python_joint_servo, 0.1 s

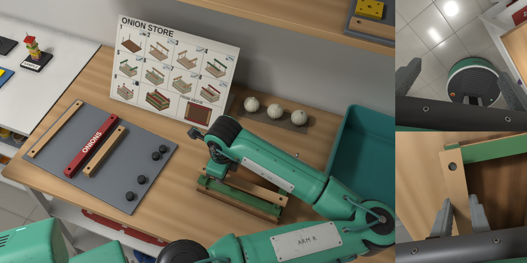R joints 98 103 -93 136 -91 97 -8, 322 -470 125, -1 -6 -100, 66 -75 4, 23. L joints 100 42 -90 88 97 -98 46, 646 251 211, 0 0 -100, 0 -100 0, 110. Torso joints 614. Base. Camera -114 -180 1060, 52 -25 -81, -40 -91 2
right.servo_j([1.718, 1.794, -1.629, 2.381, -1.583, 1.691, -0.139])
right.gripper.move(0.023)
left.servo_j([1.751, 0.734, -1.563, 1.534, 1.699, -1.703, 0.809])
left.gripper.move(0.110)
torso.move(0.614)
base.move(0.000, 0.000, 0.000)

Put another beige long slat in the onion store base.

right.servo_j([1.705, 1.811, -1.647, 2.369, -1.575, 1.650, -0.165])
right.gripper.move(0.000)
left.servo_j([1.751, 0.735, -1.563, 1.536, 1.700, -1.703, 0.810])
